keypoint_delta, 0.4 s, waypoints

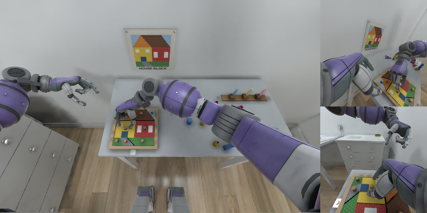R -155 541 231, -14 85 -51, -97 -2 24, 21, tips 15 22 125, 15 72 125, 6 44 71, -10 41 64. L -297 456 323, 66 64 -38, -50 0 -87, 38, tips 15 -10 124, 15 -83 125, 6 -44 74, -10 -40 66. Base. Head 0 59. Camera 592, 0 86 52, 100 0 0

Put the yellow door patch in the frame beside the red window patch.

R571451501488499493463499523t500489500i500511500m500500504r500500501 L500500500499500496503500504t500500500i500500500m499500500r500500500 B500500500
